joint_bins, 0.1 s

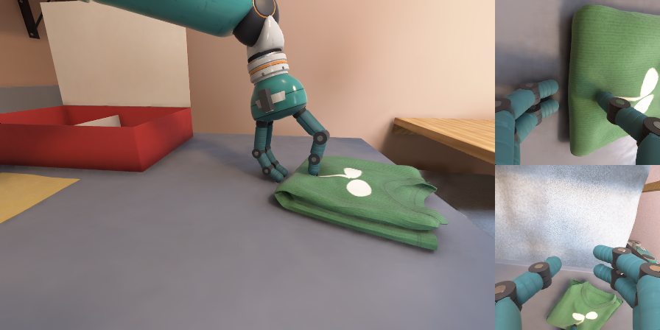R joints 130 81 -104 88 -69 84 19, 545 -345 964, 0 0 -100, -98 -17 0, 34, tips 0 -26 146, 12 25 147, -12 25 147. L joints 109 40 -85 79 -71 67 -55, 529 -20 825, -13 -32 -94, -35 -87 34, 41, tips 0 30 145, 12 -28 146, -12 -28 147. Torso joints 401. Base. Head 8 22. Camera 190 13 966, 92 13 -37, 14 -99 0

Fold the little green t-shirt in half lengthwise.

128 128 128 128 128 128 128 67 128 128 128 128 128 128 128 128 128 128 128 128 128 128 128 129 56 128 123 127 128 131 128 128 131 128 128 128 128 128 128 128
